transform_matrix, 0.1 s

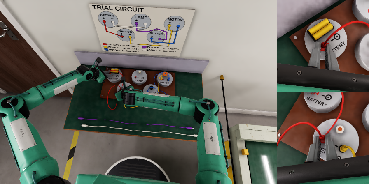R 627 146 58, 54 37 -76, 57 -82 1, 11. L 731 243 60, 46 -46 -76, -71 -70 -1, 10. Camera 167 -13 1047, 42 5 -91, 10 -100 -1
right matrix: 0.617 0.574 0.538 0.627 0.438 -0.819 0.371 0.146 0.654 0.007 -0.756 0.058; gripper: 0.011
left matrix: 0.532 -0.712 0.459 0.731 -0.544 -0.702 -0.459 0.243 0.649 -0.006 -0.761 0.060; gripper: 0.010

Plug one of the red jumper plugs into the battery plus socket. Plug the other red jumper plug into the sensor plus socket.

right matrix: 0.624 0.574 0.530 0.626 0.441 -0.819 0.368 0.146 0.645 0.004 -0.764 0.047; gripper: 0.000
left matrix: 0.538 -0.711 0.453 0.731 -0.548 -0.703 -0.453 0.243 0.641 -0.004 -0.768 0.049; gripper: 0.000
